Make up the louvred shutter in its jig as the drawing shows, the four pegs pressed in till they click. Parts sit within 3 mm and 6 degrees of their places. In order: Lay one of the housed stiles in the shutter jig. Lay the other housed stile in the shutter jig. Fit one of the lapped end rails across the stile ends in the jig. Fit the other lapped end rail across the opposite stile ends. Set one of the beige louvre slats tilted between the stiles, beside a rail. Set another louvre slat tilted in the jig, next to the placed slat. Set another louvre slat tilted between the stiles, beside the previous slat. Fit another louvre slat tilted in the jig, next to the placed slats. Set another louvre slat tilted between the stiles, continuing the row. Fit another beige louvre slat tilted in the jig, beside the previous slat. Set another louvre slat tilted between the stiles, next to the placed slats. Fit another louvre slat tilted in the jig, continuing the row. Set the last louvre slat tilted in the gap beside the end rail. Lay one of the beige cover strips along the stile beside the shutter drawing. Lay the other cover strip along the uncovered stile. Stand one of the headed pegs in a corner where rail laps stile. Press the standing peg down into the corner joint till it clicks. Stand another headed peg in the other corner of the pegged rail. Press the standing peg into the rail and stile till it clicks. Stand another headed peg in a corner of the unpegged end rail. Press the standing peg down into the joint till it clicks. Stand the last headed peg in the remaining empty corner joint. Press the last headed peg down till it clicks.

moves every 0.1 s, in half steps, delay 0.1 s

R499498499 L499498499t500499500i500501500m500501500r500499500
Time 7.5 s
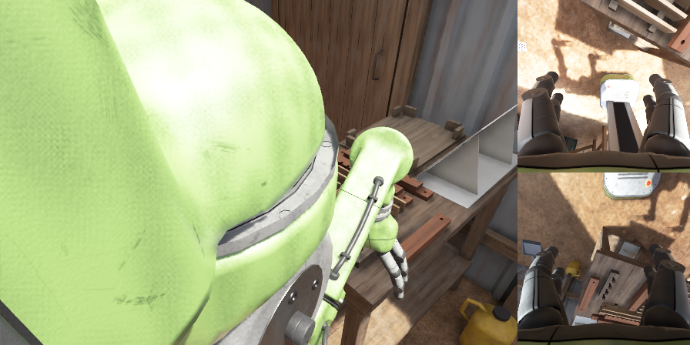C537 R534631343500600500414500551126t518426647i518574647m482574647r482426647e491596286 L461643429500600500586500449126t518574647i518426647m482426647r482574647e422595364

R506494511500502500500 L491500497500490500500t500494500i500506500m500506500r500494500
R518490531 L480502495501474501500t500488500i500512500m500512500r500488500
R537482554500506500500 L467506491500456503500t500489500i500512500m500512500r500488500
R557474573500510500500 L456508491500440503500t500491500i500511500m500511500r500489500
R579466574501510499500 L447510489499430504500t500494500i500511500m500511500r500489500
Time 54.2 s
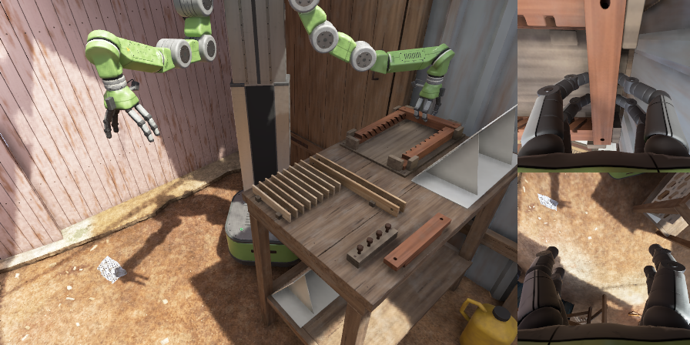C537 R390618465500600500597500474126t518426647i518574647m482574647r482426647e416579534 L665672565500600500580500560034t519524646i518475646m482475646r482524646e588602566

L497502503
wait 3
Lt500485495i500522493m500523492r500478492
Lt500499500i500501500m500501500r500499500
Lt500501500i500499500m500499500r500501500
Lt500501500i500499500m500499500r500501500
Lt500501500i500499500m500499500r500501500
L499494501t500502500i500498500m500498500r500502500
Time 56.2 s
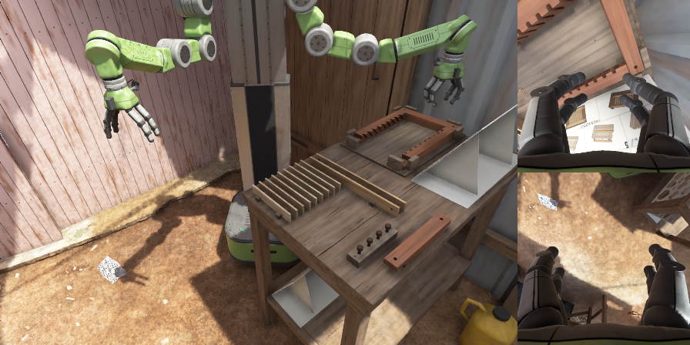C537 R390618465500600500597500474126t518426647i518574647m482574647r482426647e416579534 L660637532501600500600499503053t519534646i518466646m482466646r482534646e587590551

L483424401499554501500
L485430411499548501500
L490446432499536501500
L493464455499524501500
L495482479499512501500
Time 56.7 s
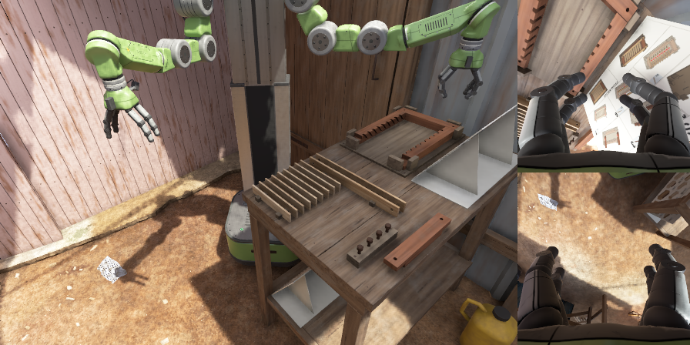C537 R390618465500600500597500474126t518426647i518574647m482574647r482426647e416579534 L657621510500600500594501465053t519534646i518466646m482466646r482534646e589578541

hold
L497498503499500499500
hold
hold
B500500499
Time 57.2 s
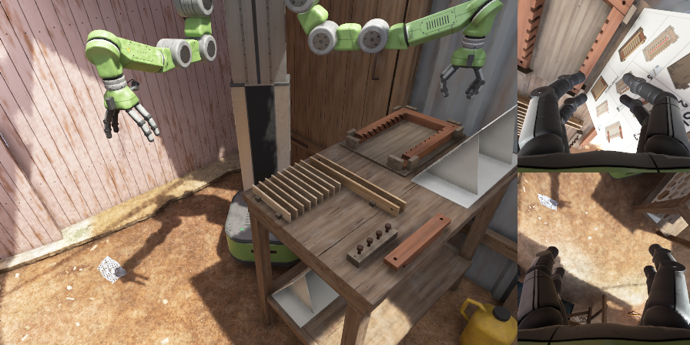C537 R390618465500600500597500474126t518426647i518574647m482574647r482426647e416579534 L657621510500600500593500464053t519534646i518466646m482466646r482534646e589578540

B500500491
B501501476
L497496503 B501501459
B502500445
B502500436
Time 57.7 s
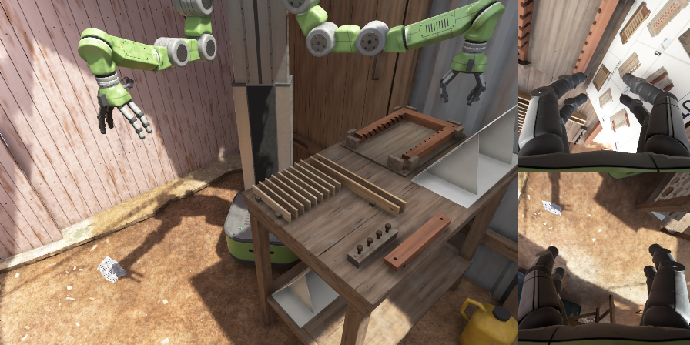C537 R377617476500600500593501464126t518426647i518574647m482574647r482426647e410579541 L648621491500600500589500454053t519534646i518466646m482466646r482534646e583577529

B502500431
B502500432
B502500439
B502500450
B501500463
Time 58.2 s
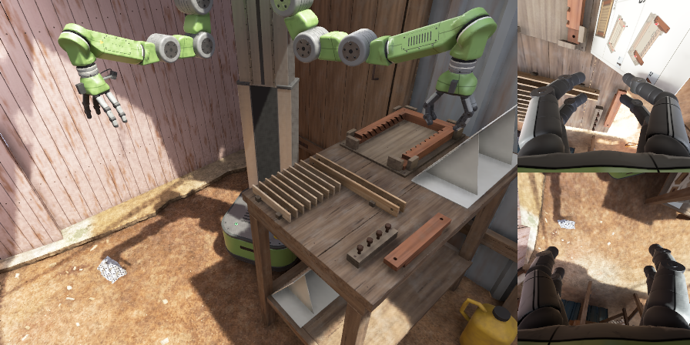C537 R352618503500600500582500443126t518426647i518574647m482574647r482426647e401579559 L619620455500600500576500435053t519534646i518466646m482466646r482534646e566577506

B501501480
B504502488
B514506480
B527511462
B535514451
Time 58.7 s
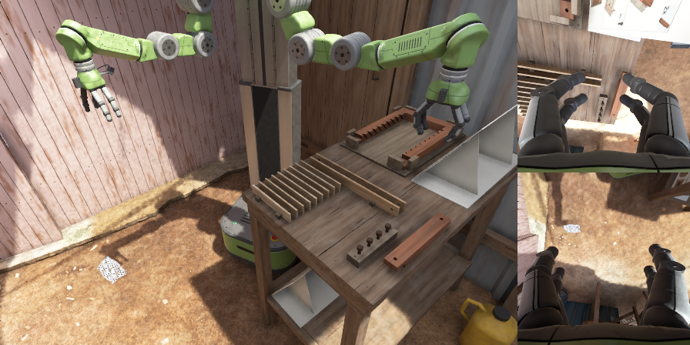C537 R345617511500600500577500436126t518426647i518574647m482574647r482426647e397579560 L606620438499600499569500428053t519534646i518466646m482466646r482534646e557577493

B534514451
B527511462
B514505480
hold
hold
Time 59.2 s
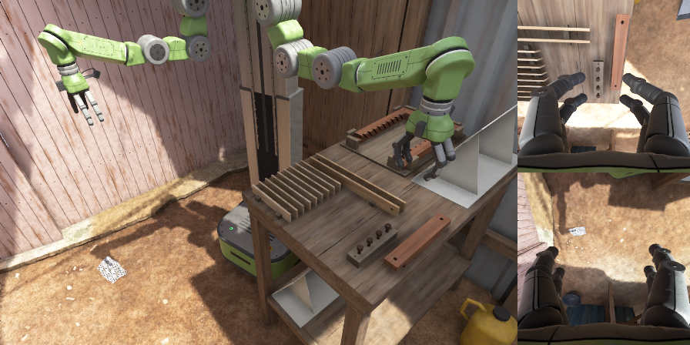C537 R334619511500600501569501428126t518426647i518574647m482574647r482426647e393579559 L585621409500600501561500421053t519534646i518466646m482466646r482534646e544577474

hold
hold
hold
hold
hold
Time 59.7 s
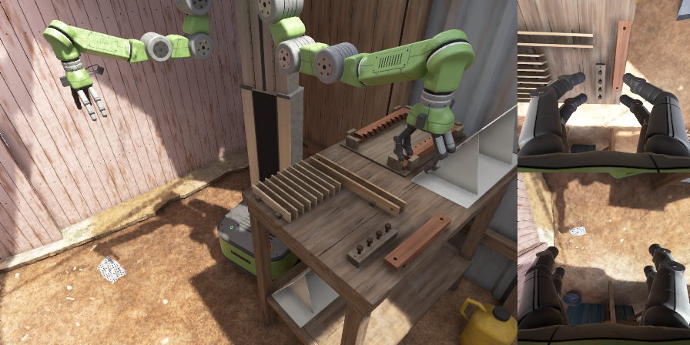C537 R335618513500600501569500428126t518426647i518574647m482574647r482426647e393579558 L586621412500600500561500421053t519534646i518466646m482466646r482534646e544577473

hold
hold
L502496510
R500504503 L500502503
R497516497e497514494 L497514497e498514496
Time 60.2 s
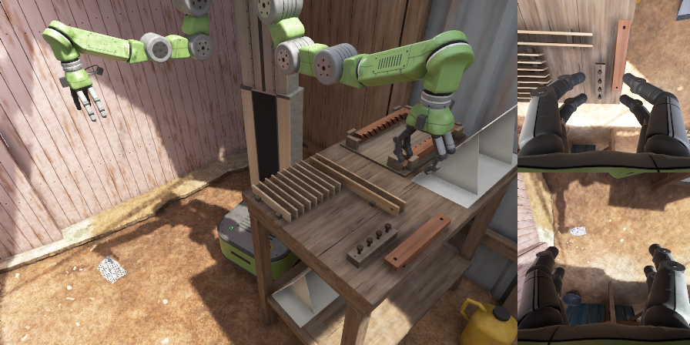C537 R335618514500600500569500428126t518426647i518574647m482574647r482426647e393579558 L587621412500600500561500421053t519534646i518466646m482466646r482534646e544578474

R498530496e497528497 L497528497e500528497
R500540500e500540500 L497540500e500540500
R502548504e500548500 L499546504e500546500
R500550506e500550500 L502548507e500550500
R500548506e499548499 L502546507e500548500
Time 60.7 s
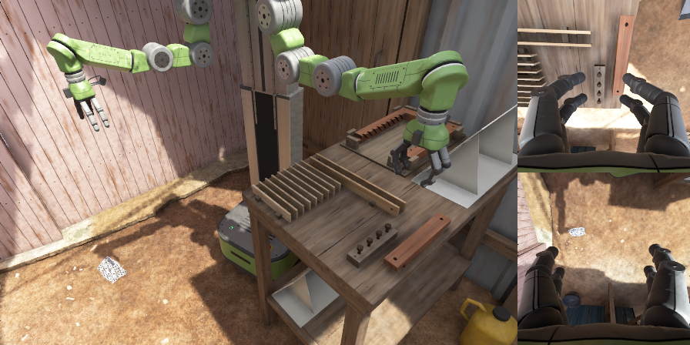C537 R335629513500600500569500428126t518426647i518574647m482574647r482426647e393590558 L586632412500600500561500421053t519534646i518466646m482466646r482534646e544588474

R499542504e499544499 L500542503e500544497
R500542503e499542499 L499540501e500542497
R499542501e499542499 L499540501e500542497
R500542503e499542499 L499540501e499542499
R500540503e499542499 L500540503e499542499
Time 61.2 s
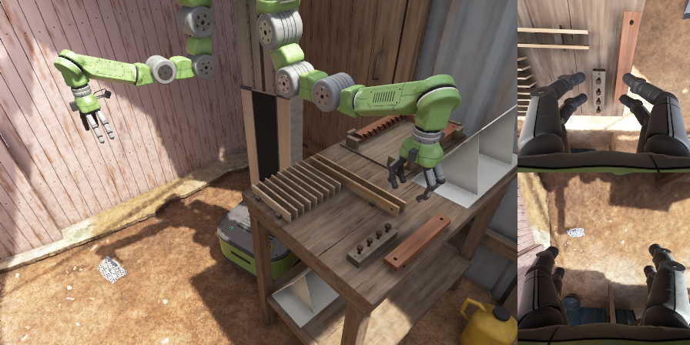C537 R335641513500600500569500428126t518426647i518574647m482574647r482426647e393601558 L586644412500600500561500421053t519534646i518466646m482466646r482534646e544600474

R500540503e499542499 L500538503e500540500
R500538503e499540499 L500536503e501540499
R500538503e499540499 L500536503e500540497
R500540503e499540499 L499538504e499542499
R500540503e499540499 L499538504e500540500
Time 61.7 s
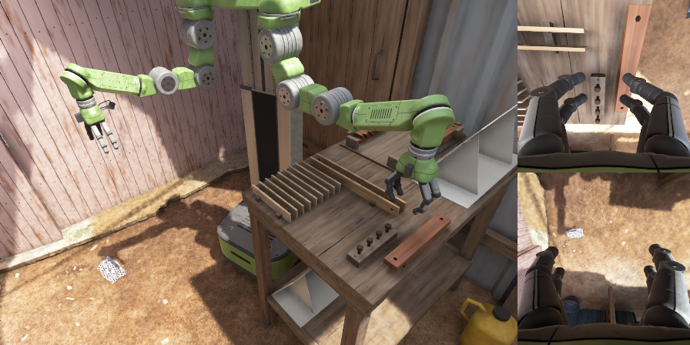C537 R335652513500600500569500428126t518426647i518574647m482574647r482426647e393612558 L586655412500600500561500421053t519534646i518466646m482466646r482534646e544611474

R500536503e499538499 L500534503e500538497
R500528503e497532497 L500526503e501532496
R500514503e497518497 L500514503e500520497
hold
hold
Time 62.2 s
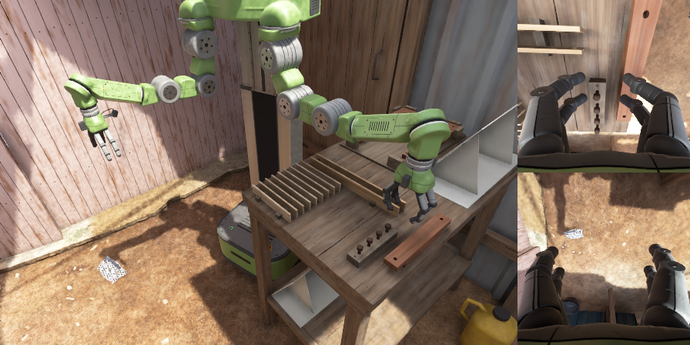C537 R335658513500600500569500428126t518426647i518574647m482574647r482426647e393619558 L586661412500600500561500421053t519534646i518466646m482466646r482534646e544618473

hold
hold
L511498480
L524500457
L532514442
L534532441499502499500
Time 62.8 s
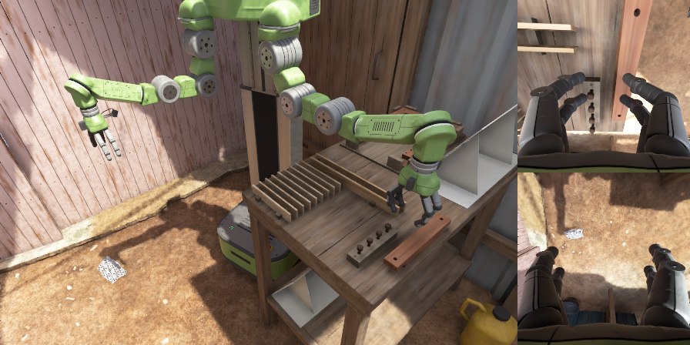C537 R335658513500600500569500428126t518426647i518574647m482574647r482426647e393619558 L590661406499600501561501421053t519534646i518465646m482466646r482534646e549613466

L521538460
R499500504 L508536486
L500524500
hold
hold
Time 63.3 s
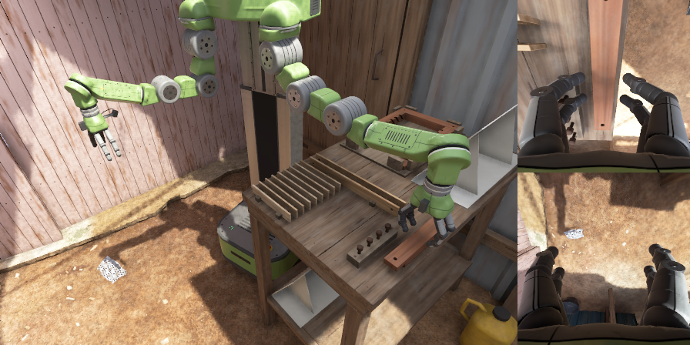C537 R335658513500600500569500428126t518426647i518574647m482574647r482426647e393619558 L594670398500600500560500420053t519534646i518465646m482466646r482534646e551612463

hold
hold
L499508501
L497518503
L497522503
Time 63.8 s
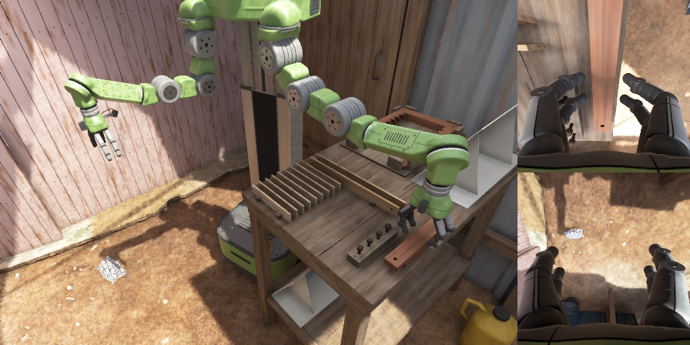C537 R335658513500600500569500428126t518426647i518574647m482574647r482426647e393619558 L593671398500600500560500420053t519534646i518465646m482466646r482534646e551613463

L499520501
L499512501
hold
hold
L500498503
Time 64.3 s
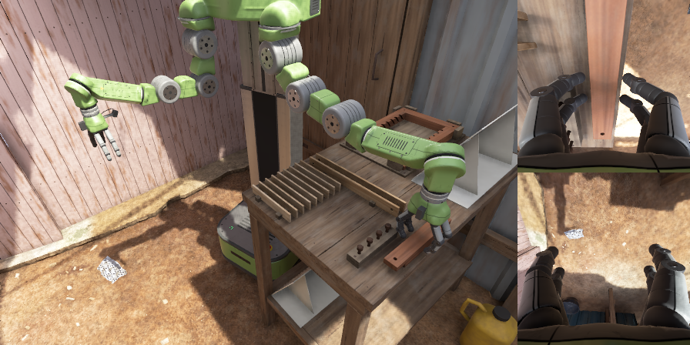C537 R335658513500600500569500428126t518426647i518574647m482574647r482426647e393619558 L593675398500600500560500420053t519534646i518465646m482466646r482534646e550615463

hold
Lt500498500i500503500m500502500r500498500
Lt500496500i500505500m500505500r500496500
L499500504t500496500
L499502504t500496500i500505500m500505500r500496500
Lt500496500i500505500m500505500r500496500
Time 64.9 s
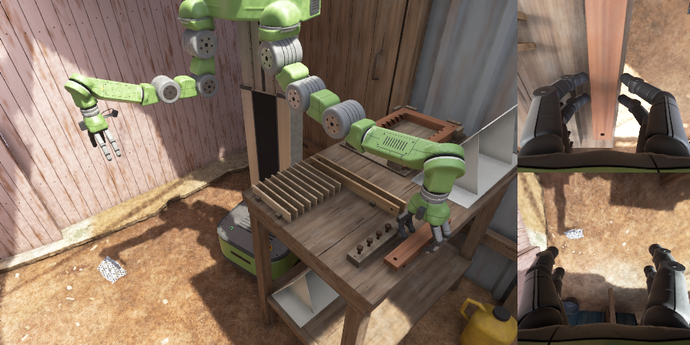C537 R335658513500600500569500428126t518426647i518574647m482574647r482426647e393619558 L593676398500600500560500420044t519530646i518470647m482470646r482531646e550615463

L500500503t500496500i500505500m500505500r500496500
L500500503t500496500i500505500m500505500r500496500
Lt500496500i500500501m500499500r500496500
Lt499500500i500501500m500501500r500500501
Lt500489497i500518495m500518495r500484496
Lt500478492i500534485m500534486r500469487
L500494503t500470487i500543477m500543478r500459479
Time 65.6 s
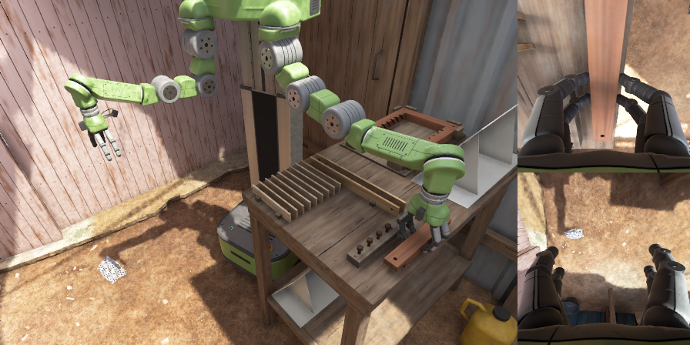C537 R335658513500600500569500428126t518426647i518574647m482574647r482426647e393619558 L593676398500600500560500420035t519526646i518475647m482475646r482526646e550615463

L500488503m500541478
L500470503t500471487i500541478m500540479
L497452503500498500500
L490428507500494500500
L476418516500486500500
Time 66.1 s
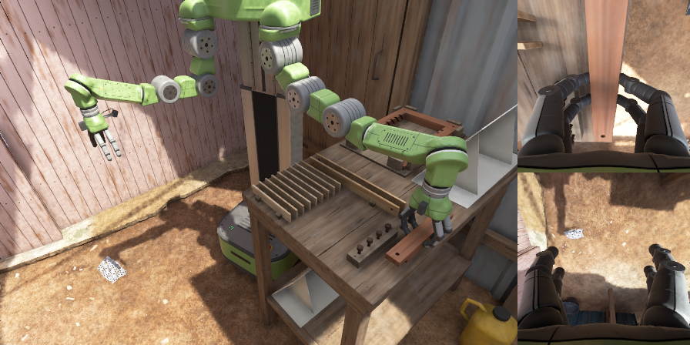C537 R335658513500600500569500428126t518426647i518574647m482574647r482426647e393619558 L593667398500600500562500421034t519525646i518476646m482476646r482525646e550612463

L449434534501466499500
L424460549503450500500
L417478551504448501500
L425486545504452501500
L443492534504464501500
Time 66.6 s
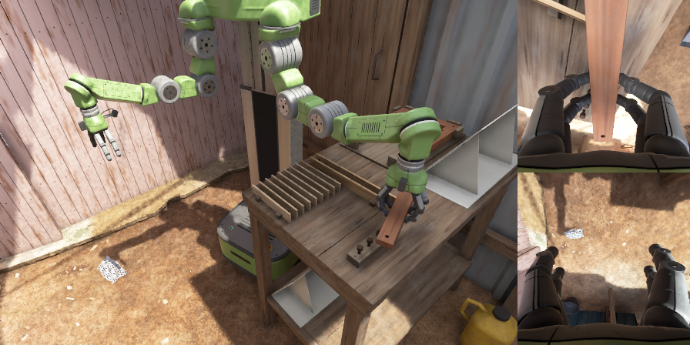C537 R335658513500600500569500428126t518426647i518574647m482574647r482426647e393619558 L575657409502600500587499451033t519525646i518476646m482476646r482525646e539619472

L463496525504474501500
L482496513
hold
L499498504
hold
